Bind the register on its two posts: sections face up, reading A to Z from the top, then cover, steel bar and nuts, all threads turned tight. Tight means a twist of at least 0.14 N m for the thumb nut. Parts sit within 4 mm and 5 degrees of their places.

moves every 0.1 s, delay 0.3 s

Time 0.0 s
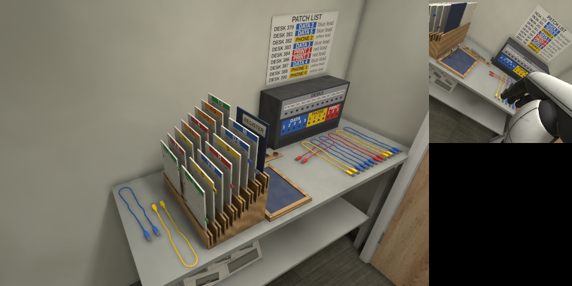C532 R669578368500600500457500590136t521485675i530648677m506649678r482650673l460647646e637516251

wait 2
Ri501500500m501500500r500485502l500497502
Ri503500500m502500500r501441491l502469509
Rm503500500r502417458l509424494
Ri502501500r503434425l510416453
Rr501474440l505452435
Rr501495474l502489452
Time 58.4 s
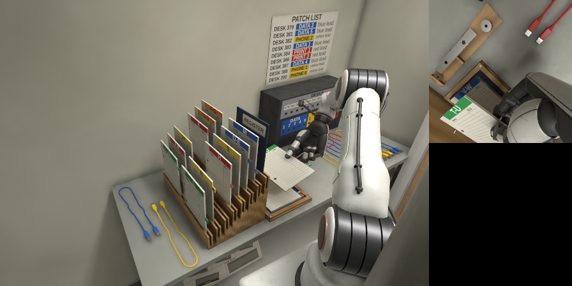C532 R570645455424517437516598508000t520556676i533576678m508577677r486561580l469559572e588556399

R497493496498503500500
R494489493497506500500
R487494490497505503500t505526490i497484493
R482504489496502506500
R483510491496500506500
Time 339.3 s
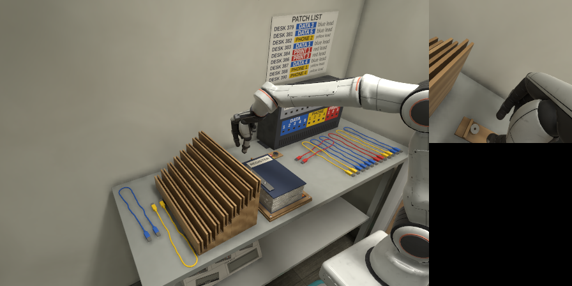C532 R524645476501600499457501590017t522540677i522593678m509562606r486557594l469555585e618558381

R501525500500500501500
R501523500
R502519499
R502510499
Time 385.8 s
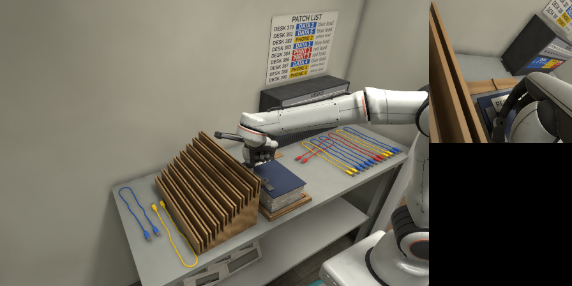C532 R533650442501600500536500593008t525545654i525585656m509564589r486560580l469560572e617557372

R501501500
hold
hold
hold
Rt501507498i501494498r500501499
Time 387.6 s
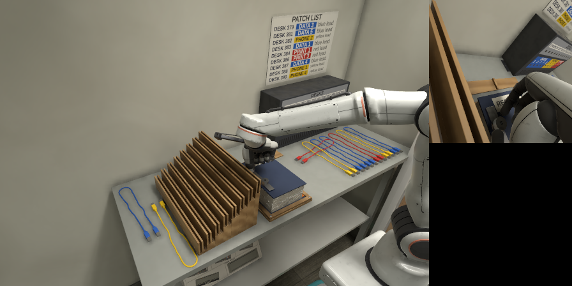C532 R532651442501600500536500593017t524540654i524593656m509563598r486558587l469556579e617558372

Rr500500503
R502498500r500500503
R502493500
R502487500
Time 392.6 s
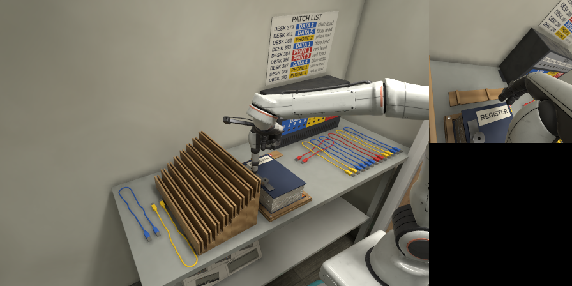C532 R537638448501600500523500597121t522496676i534637678m509641677r486557593l469555584e625556370

R499490511500470501500t500513500i500487500m500488500
R499493508500471501500t500511500i500487500m500488500
R499495505500472502500t500510500i500488500m500488500
R499497503501474502500t500509500i500488500m500488500
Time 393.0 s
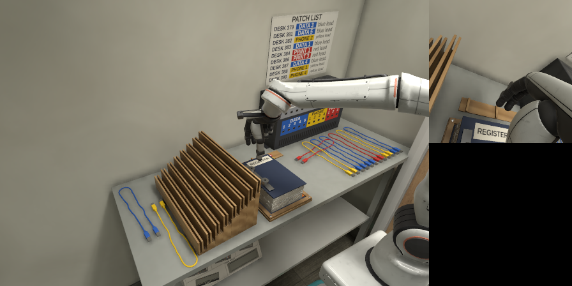C532 R536633456502600499480501598085t521514676i534618678m509623677r486557593l469555584e631555368

R500498500501476502500t500509500i500489500m500489500
R500500498500477501500t500508500i500490500m500489500
R500500498500477501500t500509500i500496500m500489500
R499501497500477501500t500508500i500497500m500496500
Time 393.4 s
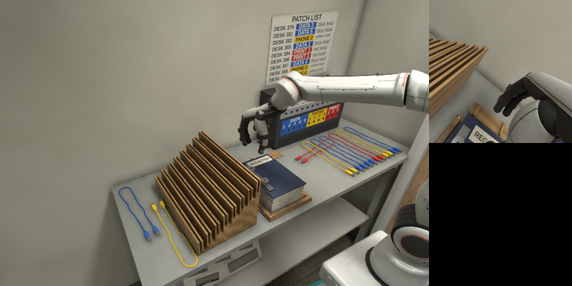C532 R535631458502600500442501581056t521527676i534602678m508607677r486557593l469555584e634555366

R499502496499478501500t500502500i500498500m500496500
R499502496499478501500t500503500m500497500
R500501496499475501500t500503499i500498499r500500499l501500500
R499501496499474501500t500501500i500500501r499500500
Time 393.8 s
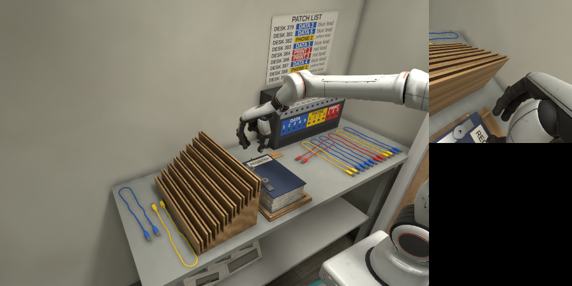C532 R534632456502600501417501556037t521538676i534595678m508597678r486557593l469555584e634555367

R499502496498472501500t500502500i500499500m500499500
R499502496498471500500t501508499i499496500m500496499r500500497l500501497
R499502495499471500500t500500501i500501500m501500500r500500501l500500501
R498502494499471500500t500497501
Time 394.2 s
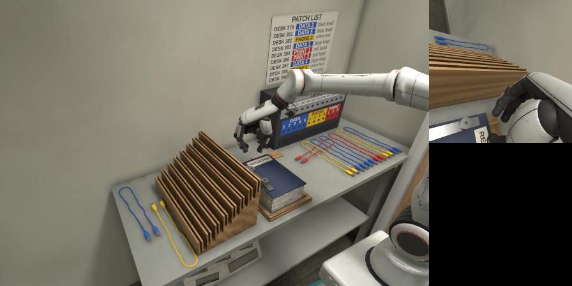C532 R533633455501600501401501516033t521539676i534593678m508594678r486557593l470555584e630556373

R498502494498470500500i501502500m500502501
R499503495498470500500
R499503495498470500500
R499503495498471500500
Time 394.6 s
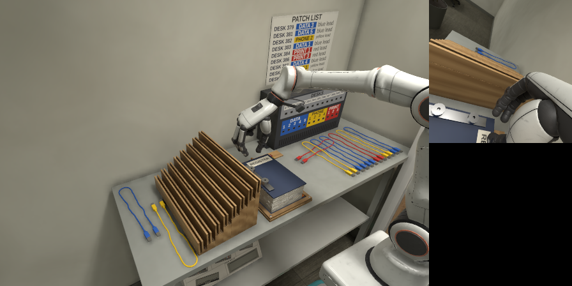C532 R533634453501600502403501477032t521540677i533594678m509593677r486557594l470555585e625557380

R499503494498470499500
R498504492499470499500
R498506490499470499500
R498507489498471499500
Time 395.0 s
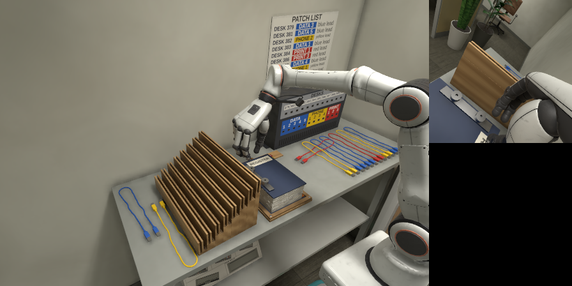C532 R532635451500600502422501437033t521539677i534593678m509594678r486557594l470555585e617561391

R499508489498478499500
R499508489499484499500
R501504492499491499500
hold
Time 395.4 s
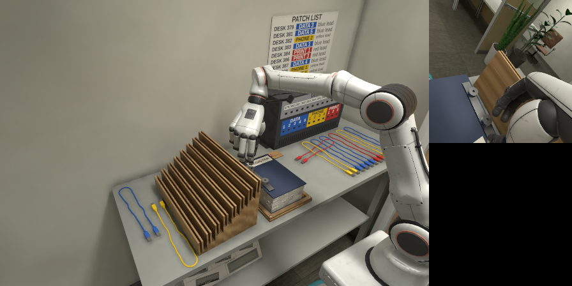C532 R531638447499600501456501410033t521539677i534593678m509594678r486557594l470555585e608567399

hold
hold
hold
R501499499
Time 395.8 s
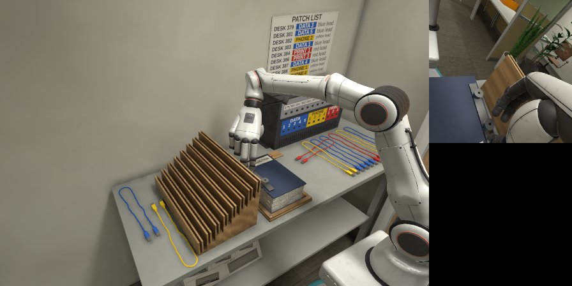C532 R531640445500600501467500406033t521539677i534593678m509594678r486557594l470555585e605569400

R501499498
hold
hold
hold
R503502496499498500500
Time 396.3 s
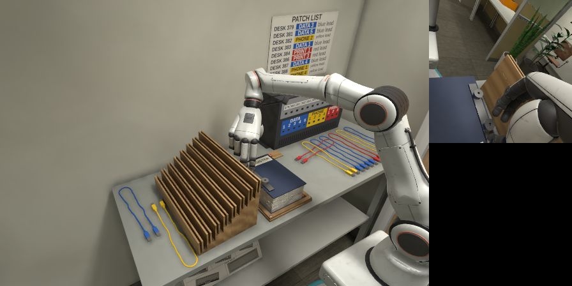C532 R531640444500600500467500406033t521539677i534593678m509594678r486557594l470555585e605569400

R505506493499495501500
R505509493499495501500
R504509495499497501500
R502508498499499500500
R502507499t500504500i500498500m500497500
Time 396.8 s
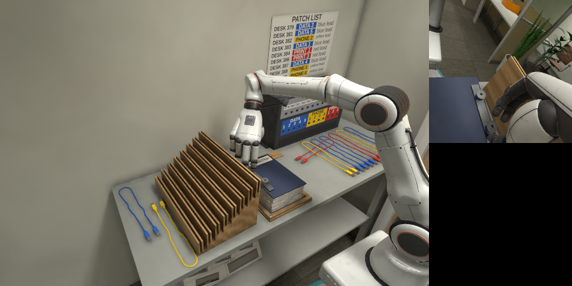C532 R532642442499600499471499404033t521539677i534593678m509594678r486557594l470555585e605569400

R501504499t500507500i500496500m500495500
Ri500496500m500495500
Rt500502500i500495500m500495500
Rt500500499i500496500m500495500
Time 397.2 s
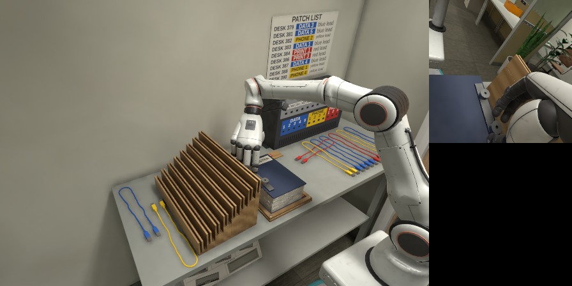C532 R532646442500600498472498404029t522541677i534592678m509592678r486557594l470555585e605569400

Ri500495500m500495500
Ri500495500m500495500
Ri500495500m500498500
Ri500495500m500500499
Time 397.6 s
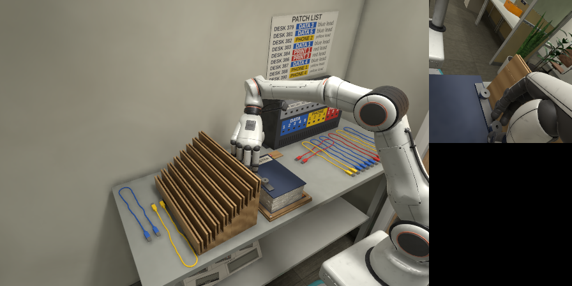C532 R532646442500600498472498404021t522543677i534586678m509585678r486557594l470555585e605569400

Ri500495500
Rt500503499i499499499m500497499r500500499l501500499
Rt500507499i499498499m500495499r500500497l501500497
R502499500500503500500t500508499r500500496l501500496
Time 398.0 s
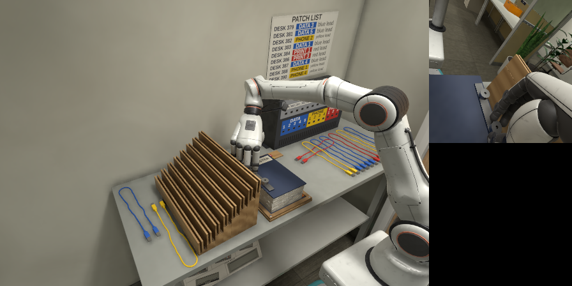C532 R532646442500600498472498404018t522543676i534581678m509584678r486557594l470555585e605569400

R502499500500518500500i499497499r500500496l501501496
R502499500500534500500r500500496l501501496
R502499499501543501500t501507498i499496498m500495498r500500496l501501496
R501499499501547501500t502508498m500494498r500501496l500501497
R502498499501548501500t502509498r500501496l500501497
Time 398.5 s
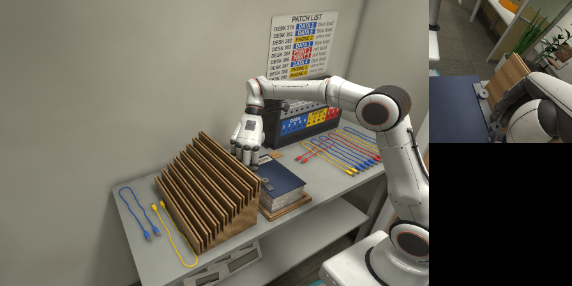C532 R532646442500600498462498408016t521545677i534581678m509583678r486557590l470556581e607567399

R502498499501545502500t503509498i499496499r500501496l500501497
R502499499502542502500r500501496l500501497
R502499499502536501500l500501497
R502498499502530501500m499494497r499502498l500501498
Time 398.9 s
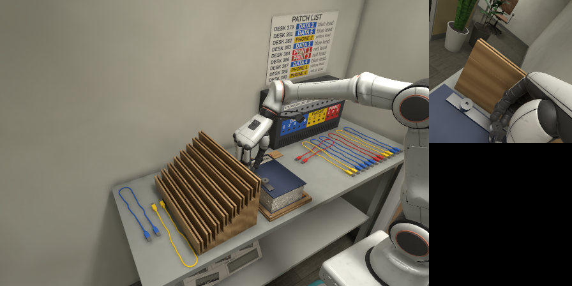C532 R532646442500600498412499452016t520545676i534581678m509583678r486558585l470557576e621559385

R502499499502527500500
R502499499501527500500
R502499499501525500500i498494498r500502499
R502499499502522500500
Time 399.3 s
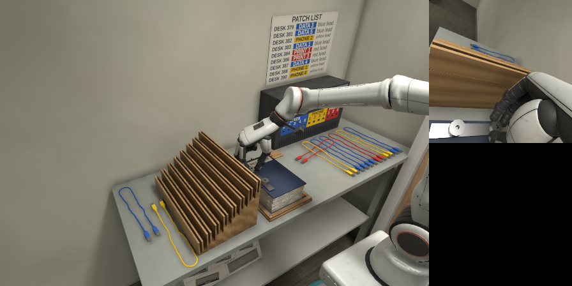C532 R532646442498600499400498506015t521545676i534581678m509583679r486559581l469559573e632555370

R502499499502520500500
R502499499501520500500
R502499499501520500500
R502499499501520500500
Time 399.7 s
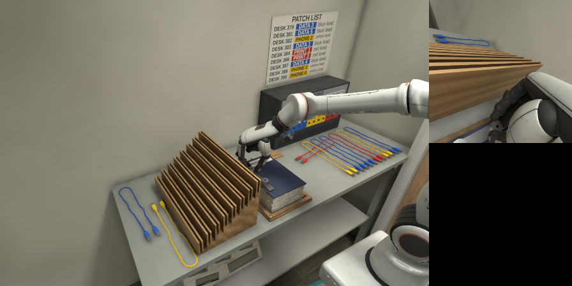C532 R532646442499600500409499542015t522546676i534582678m508583678r486561580l469559572e637555364

R502499499500521499500
R502499499500521499500
R502499499501522499500
R502499499501522499500
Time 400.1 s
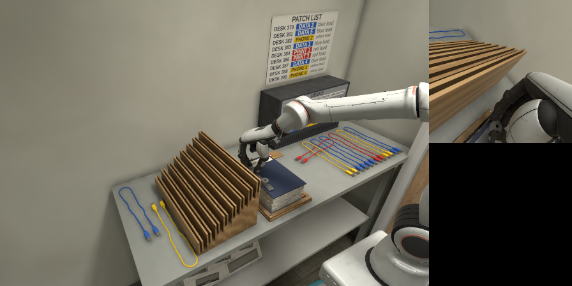C532 R532646442498600501426498568015t522546676i534582678m508583678r486561580l469559572e640555362

R501499499501524499500t500507498
R502499499501532499500
R502499499500540499500
R501499499500544499500
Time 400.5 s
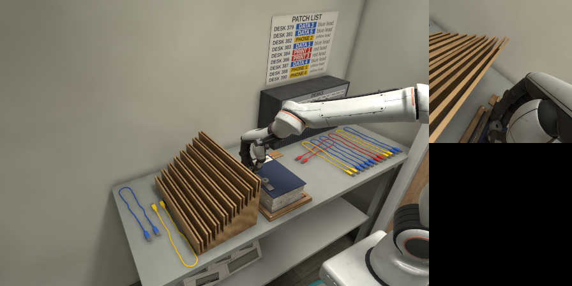C532 R532646442499600501452498588015t522546676i534582678m508583678r486561580l469559572e639555363

R501499499500546499500
R502499499500547498500
R502499499500548498500
R501499499499548499500
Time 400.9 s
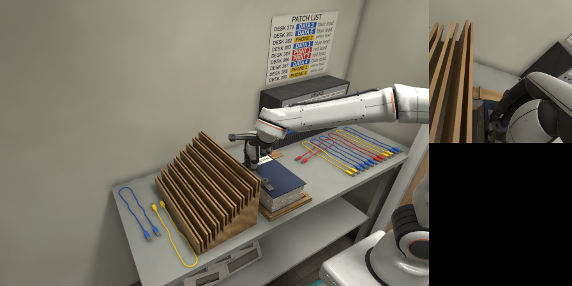C532 R532646442499600502507498600015t522546676i534582678m508582678r486561580l469559572e628556368

R501499499499550499500t499508498m500496499
R502499499499549499500
R502499499499546499500
R502500499498546499500
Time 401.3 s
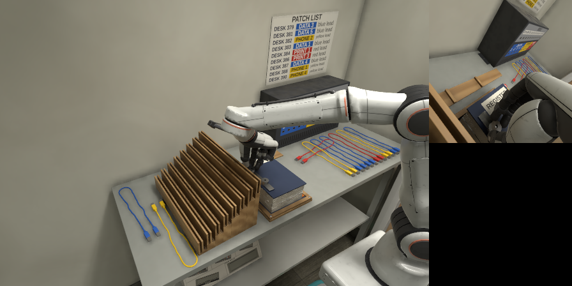C532 R532646442500600502578498562015t522546676i534582678m508582678r486561580l469559572e601564379

R501500499498535500500
R501500499499516500500
R501500498499503500500
hold
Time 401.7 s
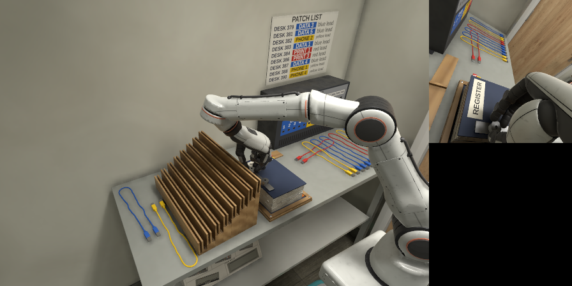C532 R532645442502600501600498504015t521545677i534581678m508581678r486561580l469559572e590572388

hold
Rt501504499i499497499m500498499
R502499498t500499500i500499500m500499500
Ri500501500m500501500
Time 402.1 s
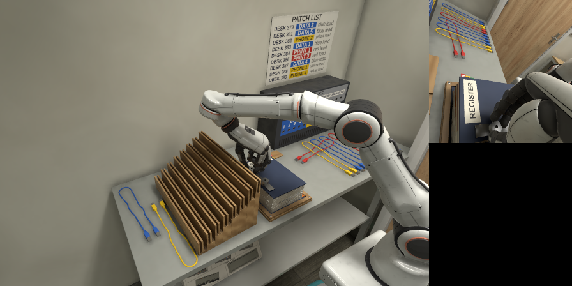C532 R532645442502600500599498489015t520546676i534582678m508582678r486561580l469559572e588575391

Rt500498500i500502500m500502500
Rt500498500i500502500m500503500
Rt500497500i500502500m500503500
Rt500493500i500511500m500510500r500497504l501498504
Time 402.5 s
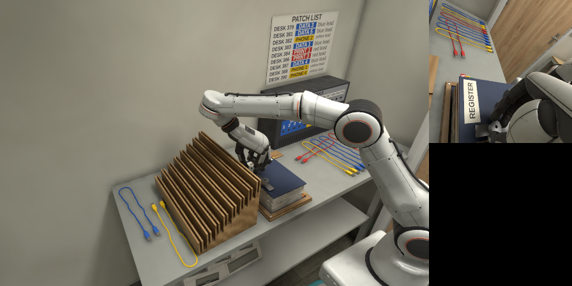C532 R532645442502600500599498489017t521544677i534583679m508582679r486561580l469559572e588575391

Rt500496500i500512499r500498504l500498504
Rt501499500i500506499r500497509l501498508
Rr500499506
R501499500m501500499l500500504
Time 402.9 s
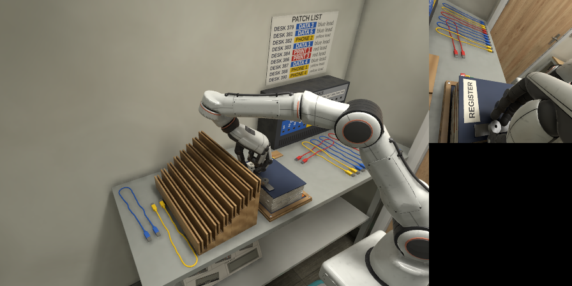C532 R532646442502600500599498490027t521540677i534588679m508588678r486560581l469558573e588574391

R500498500r500500503l500500502
R500498500500490500500r500500503l500500502
R500498499500473500500r500500503l501500502
R500498498500461500500r500500502
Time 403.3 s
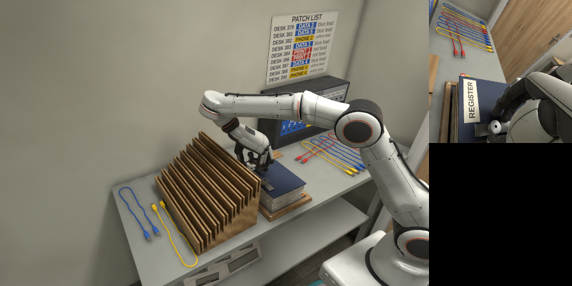C532 R532645442502600500599498490034t521539677i534594678m509594678r486558589l469556581e588574391

R501498498501455500500r500499502l501499501
R502499498501452501500
R502498498500450501500l500499501
R502498498500450501500
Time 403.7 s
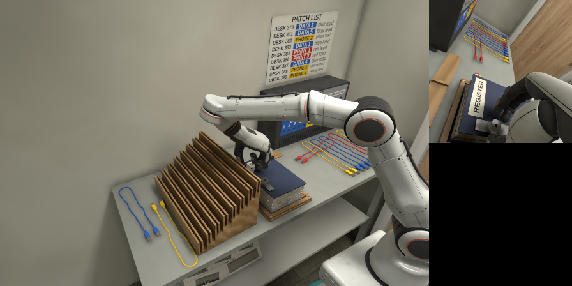C532 R532645442502600500597498525034t521539677i534594678m509594678r486558593l470556583e592570385

R502498498501450501500
R502498498501453501500
R502498499500454501500
R502499499500456502500
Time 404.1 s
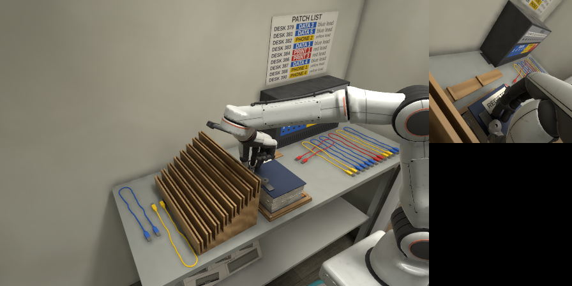C532 R532645442502600501554498584034t521539677i534594678m509594678r486557594l469555585e611559374

R503499499500459502500
R503499499501464502500
R502498500501472502500
R502498501500477502500
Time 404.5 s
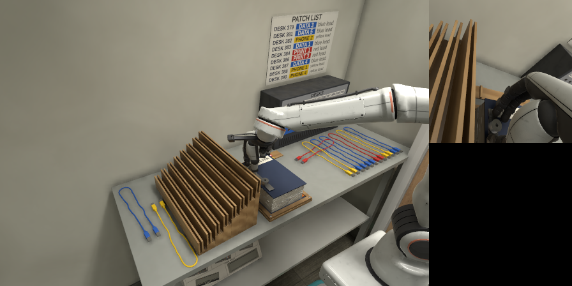C532 R532645441501600501480499598034t521539677i534594678m509594678r486557594l469555585e635555365

R502499501500478501500
R502499501500479501500
R501499500499479501500
R502499501499479501500
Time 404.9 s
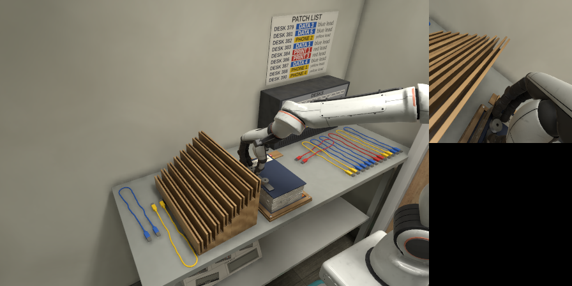C532 R532645441500600502445499583034t521539677i534594678m509594678r486557594l469555585e640555363

R502499501500480501500
R501499501500480501500
R501499500499479501500
R501500501499478501500
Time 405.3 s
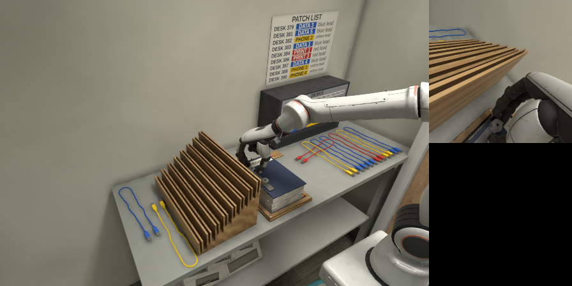C532 R533645441500600501421499561034t521539677i534594678m509594678r486557594l469555585e640555362

R501500501499477501500
R501499501499475501500
R501499501499474501500
R501500500499472500500
